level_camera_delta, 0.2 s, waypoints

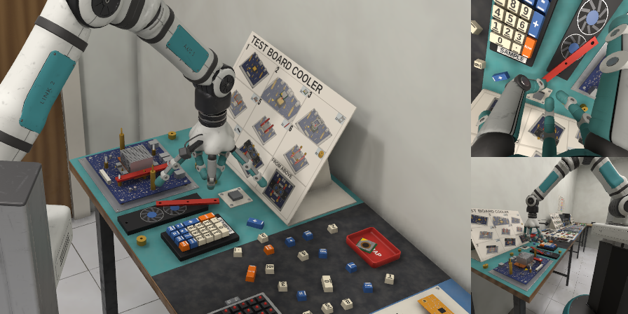R -15 1009 1420, 0 100 0, -4 0 100, 24, tips 0 -20 147, 113 -36 129, 12 16 147, -12 16 146, -113 -36 129. Base. Camera 1085, 2 56 83, 100 -4 0

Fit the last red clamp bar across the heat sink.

R506524499500490500499t500500500i500500500m500500500r500500500l501500501 B500500500
